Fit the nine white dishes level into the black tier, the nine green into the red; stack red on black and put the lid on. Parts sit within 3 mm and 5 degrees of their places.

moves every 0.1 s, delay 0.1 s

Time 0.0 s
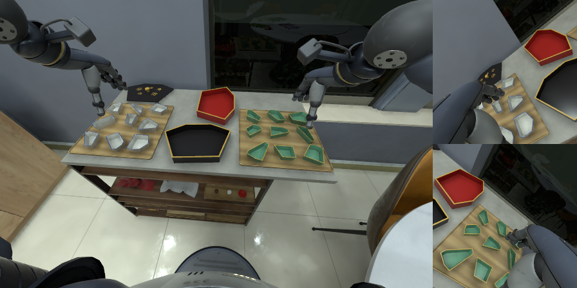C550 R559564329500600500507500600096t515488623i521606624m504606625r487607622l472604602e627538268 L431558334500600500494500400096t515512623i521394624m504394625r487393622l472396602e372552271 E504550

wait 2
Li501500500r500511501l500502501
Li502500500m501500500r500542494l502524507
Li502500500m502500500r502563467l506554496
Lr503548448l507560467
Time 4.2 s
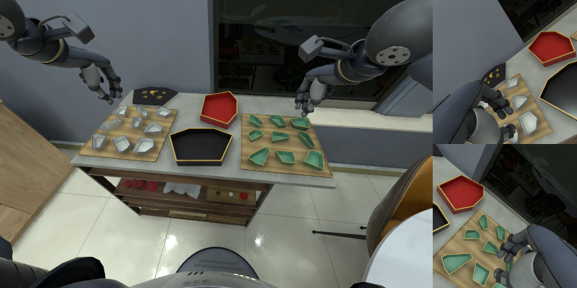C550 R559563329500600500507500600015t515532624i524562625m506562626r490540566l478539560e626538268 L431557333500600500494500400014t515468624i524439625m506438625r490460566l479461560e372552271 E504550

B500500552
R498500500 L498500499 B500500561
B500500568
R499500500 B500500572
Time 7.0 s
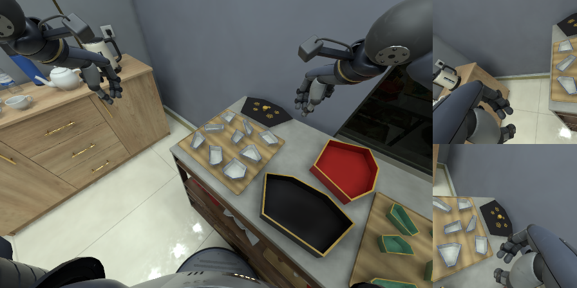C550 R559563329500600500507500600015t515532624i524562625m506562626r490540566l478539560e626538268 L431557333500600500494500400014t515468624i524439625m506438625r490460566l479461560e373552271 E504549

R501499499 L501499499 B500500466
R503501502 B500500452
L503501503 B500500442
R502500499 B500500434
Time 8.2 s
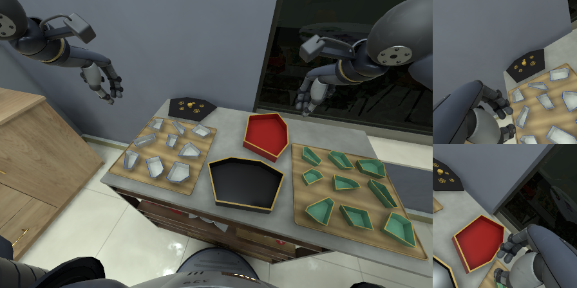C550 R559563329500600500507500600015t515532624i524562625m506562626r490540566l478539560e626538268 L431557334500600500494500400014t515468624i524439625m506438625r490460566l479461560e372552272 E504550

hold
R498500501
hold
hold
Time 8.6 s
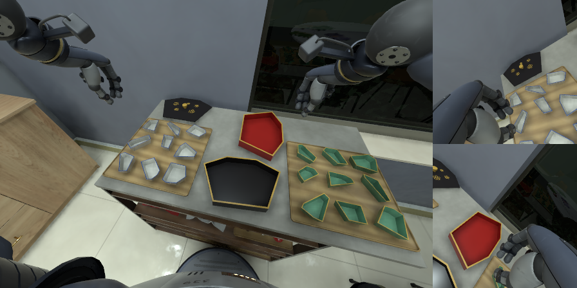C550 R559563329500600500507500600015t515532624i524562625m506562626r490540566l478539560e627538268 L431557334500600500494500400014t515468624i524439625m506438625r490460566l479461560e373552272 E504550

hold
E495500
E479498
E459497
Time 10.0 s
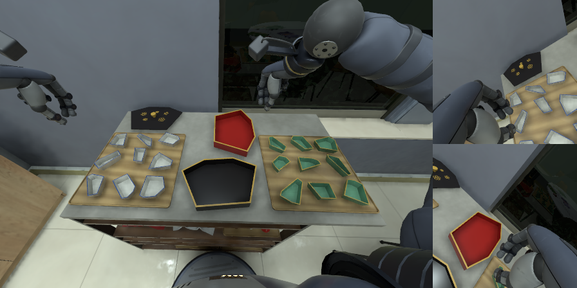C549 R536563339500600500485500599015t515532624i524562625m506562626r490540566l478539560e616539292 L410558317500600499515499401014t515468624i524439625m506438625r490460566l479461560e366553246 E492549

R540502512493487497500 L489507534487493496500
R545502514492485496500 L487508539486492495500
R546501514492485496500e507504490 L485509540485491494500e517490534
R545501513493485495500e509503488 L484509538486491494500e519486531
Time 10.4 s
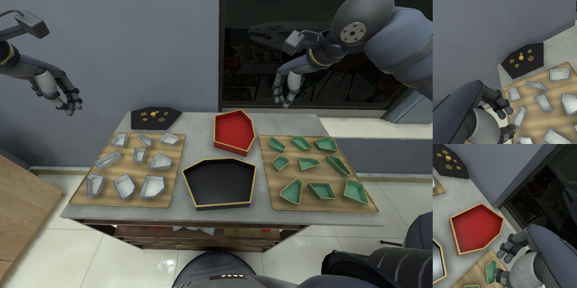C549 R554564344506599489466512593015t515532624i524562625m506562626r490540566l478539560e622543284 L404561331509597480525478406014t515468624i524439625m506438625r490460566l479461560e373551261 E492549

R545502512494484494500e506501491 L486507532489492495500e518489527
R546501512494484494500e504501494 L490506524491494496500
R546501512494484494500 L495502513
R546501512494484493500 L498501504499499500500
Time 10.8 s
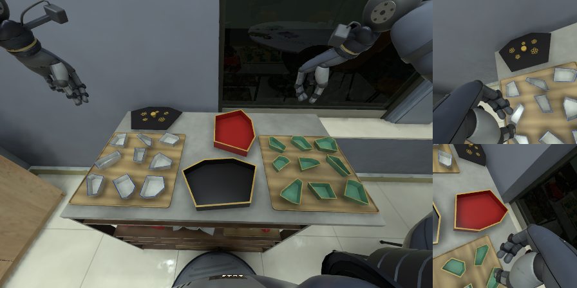C549 R575565349518597482446525581015t515532624i524562625m506562626r490540566l478539560e625543281 L399564343520592465532460414014t515468624i524439625m506438625r490460566l479461560e380547271 E492549

R545501512494484492500
R544501512495484492500
R544502512496484492500
R544502512496484492500
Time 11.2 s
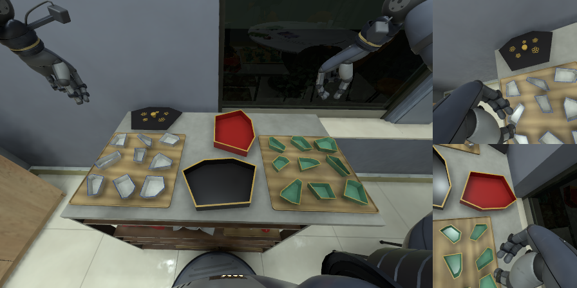C549 R595565355533592480432537563015t515532624i524562625m506562626r490540566l478539560e623543284 L399564344519592465533460414014t515468624i524439625m506438625r490460566l479461560e380547271 E492549

R538501510497487492500
R529501507498490494500
R515500503499494496500
R504499501
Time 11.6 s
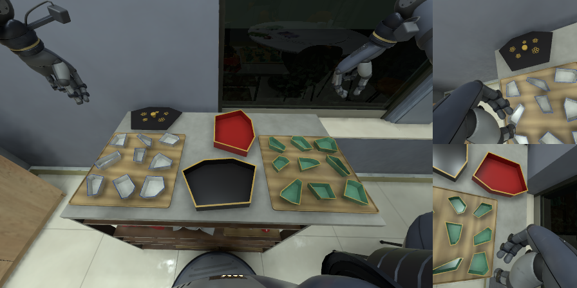C549 R611566358544588483426546549015t515532624i524562625m506562626r490540566l478539560e620542287 L399564344519592465533461414014t515468624i524439625m506438625r490460566l479461560e379547271 E492549

hold
hold
L504515500499498506500
L508531500497496513500
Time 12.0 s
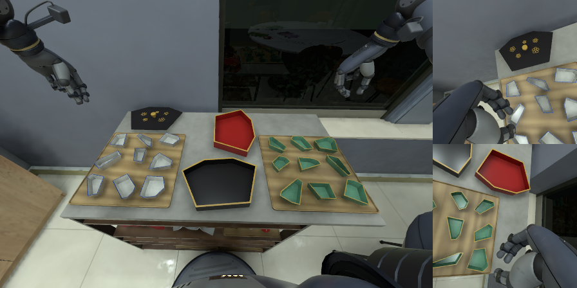C549 R611566359545588484426547548015t515532624i524562625m506562626r490540566l478539560e620542287 L399564344519592465533461414014t515468624i524439625m506438625r490460566l479461560e380548271 E492549

L510535500496496514500e503504504
L509531500497496512500e503501504
Re501497498 L504518500498498507500e503500501
hold
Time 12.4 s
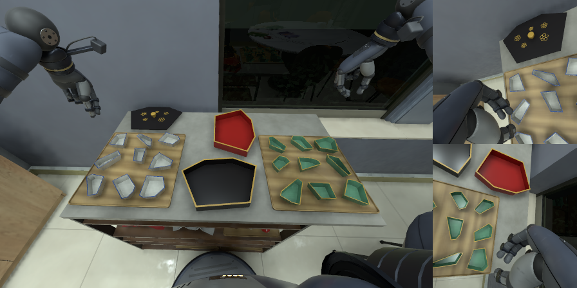C549 R611565359545588484426547548015t515532624i524562625m506562626r490540566l478539560e620541287 L402578343503592461546464419014t515468624i524439625m506438625r490460566l479461560e381549272 E492549

hold
L500500499500500500500
B500500501
B500500511
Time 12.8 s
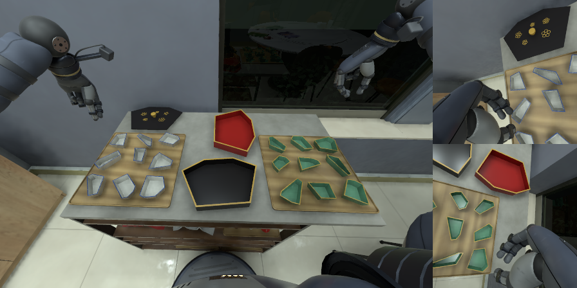C549 R611565359545588484426547549015t515532624i524562625m506562626r490540566l478539560e620541287 L402579343502592461546464419014t515468624i524439625m506438625r490460566l479461560e381550272 E492549

L500500500 B500500528
R498499500 L498501499 B500500542
R496499501 L496501499 B500500545
B500500536
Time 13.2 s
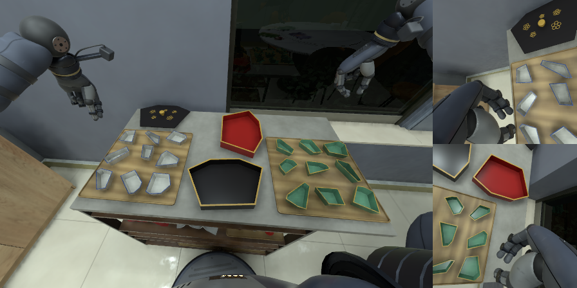C549 R611565359545588484426547548015t515532624i524562625m506562626r490540566l478539560e619541289 L402579343502592461546464419014t515468624i524439625m506438625r490460566l479461560e379550270 E492549

R501500499 B500500518
R505501498 L504499500
hold
hold
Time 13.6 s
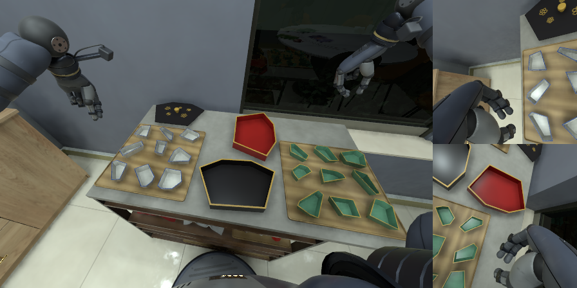C549 R611565359545588484426547548015t515532624i524562625m506562626r490540566l478539560e620541287 L402579343503592461546464419014t515468624i524439625m506438625r490460566l479461560e381550273 E492549

R498499500
hold
hold
hold
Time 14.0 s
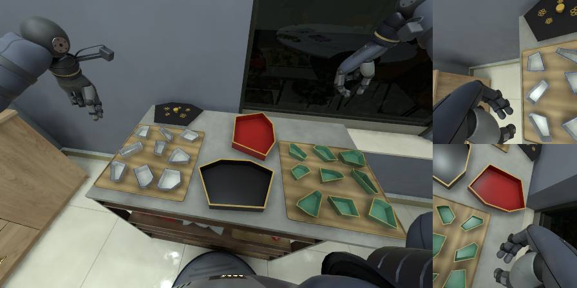C549 R611565359545588484426547548015t515532624i524562625m506562626r490540566l478539560e621541287 L402579343503592461546464419014t515468624i524439625m506438625r490460566l479461560e381550272 E492549

hold
E489501
E474501
E465501
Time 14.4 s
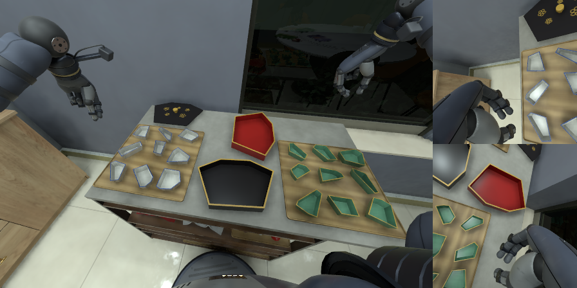C550 R608565361546588485425547547015t515532624i524562625m506562626r490540566l478539560e619541289 L400579341503592461547464420014t515468624i524439625m506438625r490460566l479461560e380550270 E491549

E473501
hold
hold
hold
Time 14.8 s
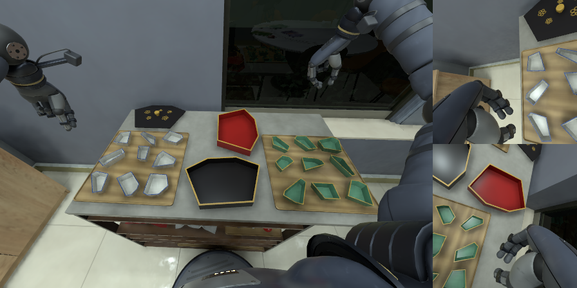C550 R592565372547588490421547538015t515532624i524562625m506562626r490540566l478539560e611541302 L387579330508592461556464425014t515468624i524439625m506438625r490460566l479461560e375549256 E485549

hold
hold
hold
R497508498500495501500 L501507505503495500500
R494516495500489503500 L502514511506490501500
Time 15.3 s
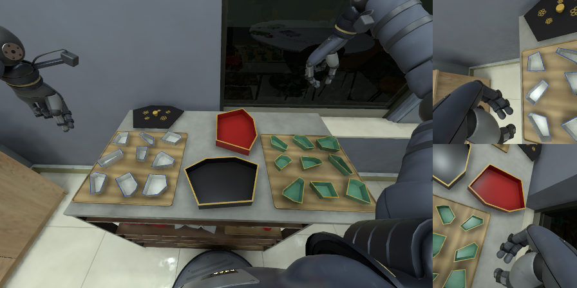C550 R591567372547588491419547536015t515532624i524562625m506562626r490540566l478539560e611541302 L387580330509593463558465427014t515468624i524439625m506438625r490460566l479461560e375550256 E484549

R493522494500485504500 L503519514509487502500
R492525494500483505500 L504521517510485503500
R491527493500482505500 L504522517510485503500
R491526493499482505500 L504523517510485504500
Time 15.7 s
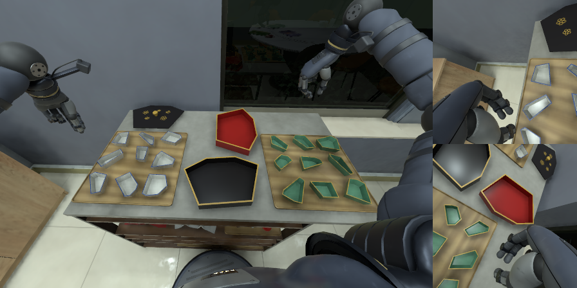C550 R587577370542591502410541514015t515532624i524562625m506562626r490540566l478539560e615547299 L389589338511597478574477437014t515468624i524439625m506438625r490460566l479461560e376555258 E484549

R491526493499482505500 L504523517510484505500
R491526493499483505500 L505523518510484505500
R492527493498482505500 L505523518509484506500
R492527494498482505500 L505522517509484506500
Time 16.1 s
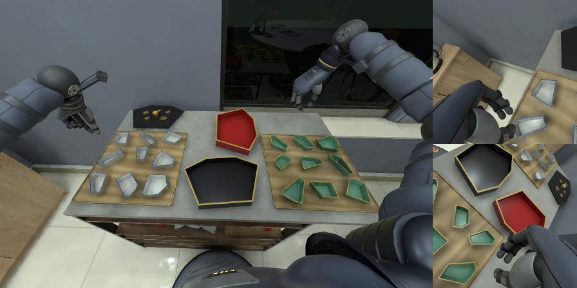C550 R583589367533594511407535488015t515532624i524562625m506562626r490540566l478539560e617551297 L390599346507600495589492455014t515468624i524439625m506438625r490460566l479461560e380561262 E484549

R491526494498482504500 L505523518509484507500
R491526494497482504500 L505523518508485507500e517510517
R491526494497482504500 L505523518508485507500e520510519
R491527494497483504500 L505523518507484508500e524511520
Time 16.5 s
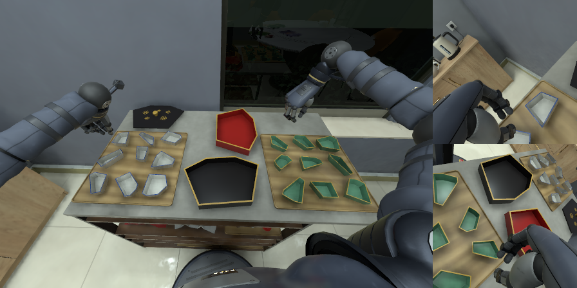C550 R579601364524596515412528462015t515532624i524562625m506562626r490540566l478539560e616555298 L392609355496600508597506477014t515468624i524439625m506438625r490460566l479461560e388566270 E484549

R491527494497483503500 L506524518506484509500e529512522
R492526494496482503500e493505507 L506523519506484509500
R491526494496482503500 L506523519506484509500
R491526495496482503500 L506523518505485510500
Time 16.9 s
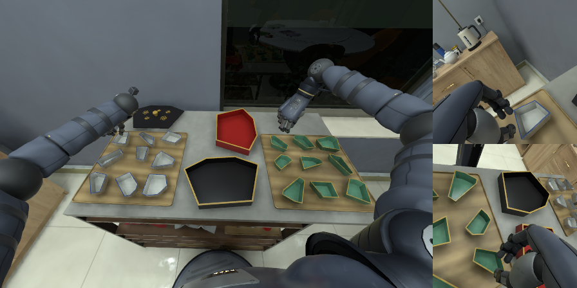C550 R575613362515598516425522438015t515532624i524562625m506562626r490540566l478539560e613558301 L394619363480597514598520502014t515468624i524439625m506438625r490460566l479461560e403571281 E484549

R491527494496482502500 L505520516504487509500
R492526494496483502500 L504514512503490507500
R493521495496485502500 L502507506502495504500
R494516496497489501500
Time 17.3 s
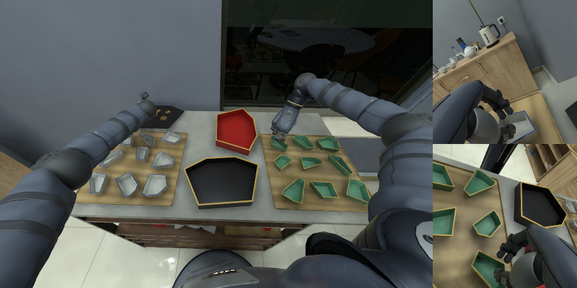C550 R571624359508599512442515420015t515532624i524562625m506562626r490540566l478539560e607562305 L395626368468594514594529517014t515468624i524439625m506438625r490460566l479461560e419574288 E484549

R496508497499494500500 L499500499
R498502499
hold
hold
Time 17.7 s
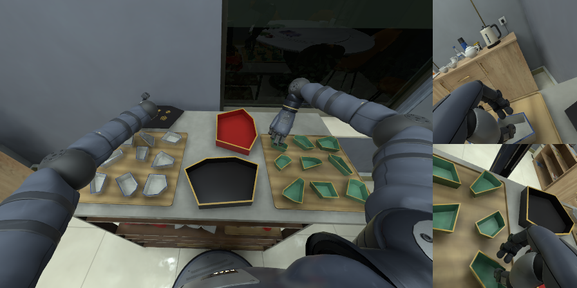C550 R570626359507599512447514416015t515532624i524562625m506562626r490540566l478539560e607563306 L395626369468594514594529517014t515468624i524439625m506438625r490460566l479461560e419574288 E484549

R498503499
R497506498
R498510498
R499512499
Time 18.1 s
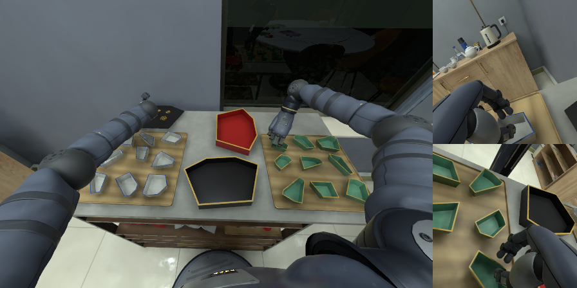C550 R569629358507599512447514417015t515532624i524562625m506562626r490540566l478539560e606564306 L395626369468594514594529517014t515468624i524439625m506438625r490460566l479461560e419574288 E484549

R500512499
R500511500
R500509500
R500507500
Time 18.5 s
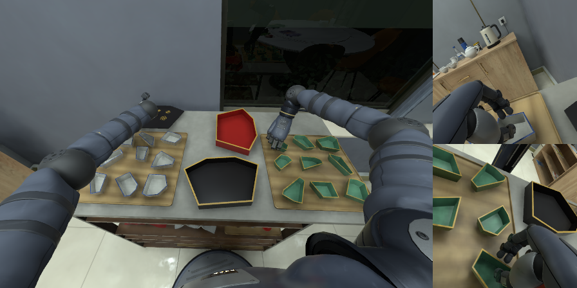C550 R569634358507599512447514417015t515532624i524562625m506562626r490540566l478539560e606566306 L395626369468594514594529517014t515468624i524439625m506438625r490460566l479461560e419574288 E484549

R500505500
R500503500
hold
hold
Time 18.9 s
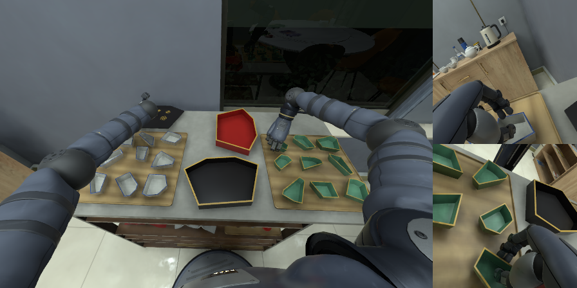C550 R569635358507599512447514417015t515532624i524562625m506562626r490540566l478539560e605567306 L395626369468594514594529517014t515468624i524439625m506438625r490460566l479461560e419574288 E484549

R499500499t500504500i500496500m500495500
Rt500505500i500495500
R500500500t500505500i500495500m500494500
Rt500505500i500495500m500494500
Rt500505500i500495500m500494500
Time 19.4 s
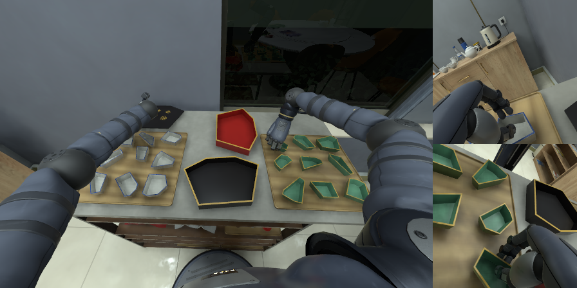C550 R569635358507599512447514417003t515538625i524556626m506555626r490540566l478539560e605567306 L395626369468594514594529517014t515468624i524439625m506438625r490460566l479461560e419574288 E484549

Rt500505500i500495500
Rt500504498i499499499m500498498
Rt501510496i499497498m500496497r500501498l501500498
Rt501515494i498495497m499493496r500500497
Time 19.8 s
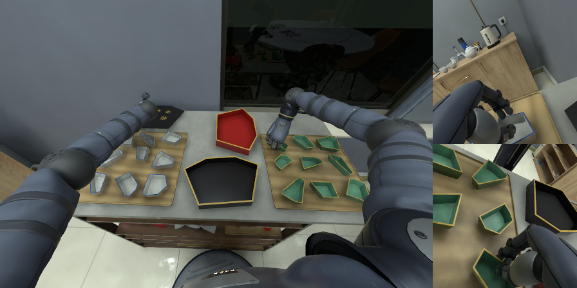C550 R569635358507599512447514417000t515539624i524554625m506553626r490540565l479539559e605567306 L395626369468594514594529517014t515468624i524439625m506438625r490460566l479461560e419574288 E484549

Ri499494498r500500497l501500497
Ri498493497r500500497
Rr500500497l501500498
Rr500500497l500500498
